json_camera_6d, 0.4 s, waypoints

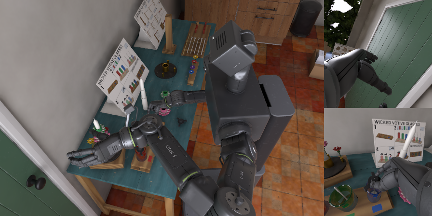R -62 38 1395, -41 81 42, -64 -59 50, 8, tips 14 25 104, 13 53 105, 5 38 53, -9 36 47, -18 35 43. L -225 100 722, -90 -5 43, 37 -59 71, 81, tips 13 10 103, 18 -89 104, 3 -89 105, -11 -90 102, -24 -88 86. Base. Camera 2066, -5 -62 -78
{"right": {"position": [-0.062, 0.038, 1.395], "rotation": [-0.648, 0.065, -0.759, -0.639, -0.587, 0.496], "gripper": 0.008, "thumb": [0.014, 0.025, 0.104], "index": [0.013, 0.053, 0.105], "middle": [0.005, 0.038, 0.053], "ring": [-0.009, 0.036, 0.047], "little": [-0.018, 0.035, 0.043]}, "left": {"position": [-0.225, 0.100, 0.722], "rotation": [-0.218, -0.803, -0.555, 0.368, -0.594, 0.715], "gripper": 0.081, "thumb": [0.013, 0.010, 0.103], "index": [0.018, -0.089, 0.104], "middle": [0.003, -0.089, 0.105], "ring": [-0.011, -0.090, 0.102], "little": [-0.024, -0.088, 0.086]}, "base": [0.000, 0.000, 0.000]}

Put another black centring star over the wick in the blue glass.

{"right": {"position": [-0.060, 0.051, 1.413], "rotation": [-0.648, 0.065, -0.759, -0.639, -0.587, 0.497], "gripper": 0.000, "thumb": [0.015, 0.036, 0.101], "index": [0.015, 0.042, 0.102], "middle": [0.005, 0.038, 0.053], "ring": [-0.008, 0.035, 0.047], "little": [-0.018, 0.035, 0.043]}, "left": {"position": [-0.225, 0.100, 0.721], "rotation": [-0.217, -0.803, -0.555, 0.368, -0.593, 0.716], "gripper": 0.081, "thumb": [0.013, 0.010, 0.103], "index": [0.018, -0.089, 0.104], "middle": [0.003, -0.089, 0.105], "ring": [-0.011, -0.090, 0.102], "little": [-0.024, -0.088, 0.086]}, "base": [0.000, 0.000, 0.000]}
